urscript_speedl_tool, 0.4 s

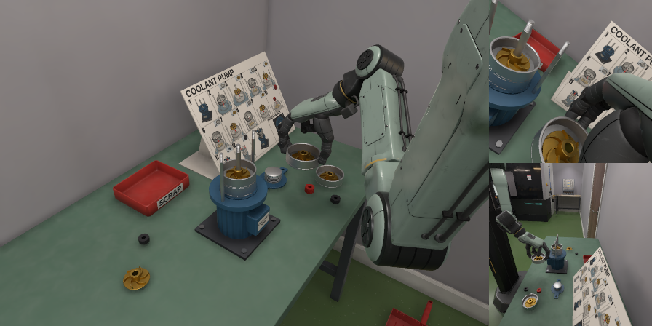R 150 481 729, 0 100 -1, -82 0 58, 77, tips 19 10 149, 31 105 150, 8 105 150, -13 51 67. Camera 678, 1 58 82, 100 -1 0

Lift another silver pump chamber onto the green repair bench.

speedl(in_tool([-0.037, -0.025, 0.215, 0.00, 0.00, 0.00]), a=5)
rq_move(117)
set_thumb([0.000, 0.000, 0.000])
set_index([0.000, 0.000, 0.000])
set_middle([0.000, 0.000, 0.000])
set_ring([0.000, 0.000, 0.000])
